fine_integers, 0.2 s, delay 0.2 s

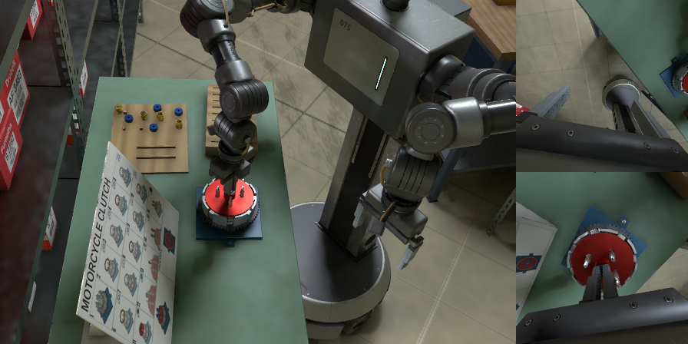R 511 -4 108, 0 0 -100, -98 -19 0, 6. L 448 390 292, 0 0 -100, 0 -100 0, 110. Camera 1080 664 1151, -47 -48 -74, -78 62 9
51119,-450,10794,24190,-20035,28,582,44827,39039,29197,31411,15,-15,11000

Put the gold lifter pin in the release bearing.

53647,-6267,14456,24185,-20040,23,2400,44773,38989,29306,31415,10,-3,11000
